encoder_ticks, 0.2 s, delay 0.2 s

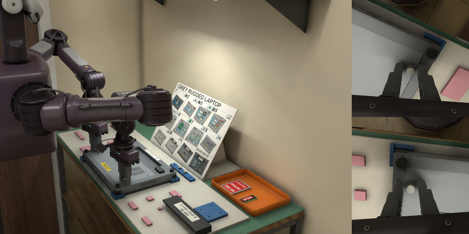R joints 95 29 -107 120 -75 -4 164, 355 -76 843, 0 0 -100, -27 96 0, 23. L joints 110 54 -127 132 -67 -5 -172, 334 206 844, 0 0 -100, -41 91 0, 23. Torso joints 685. Base. Camera -70 -1274 1564, 43 83 -36, 89 -46 1
3127,2374,829,3413,1196,2003,3918,23,3301,2658,608,3555,1284,1996,92,23,685,0,0,2048

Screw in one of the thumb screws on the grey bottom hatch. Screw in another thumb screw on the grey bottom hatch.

3162,2364,799,3416,1222,2024,3605,23,3297,2663,619,3558,1274,1995,414,23,683,0,0,2048
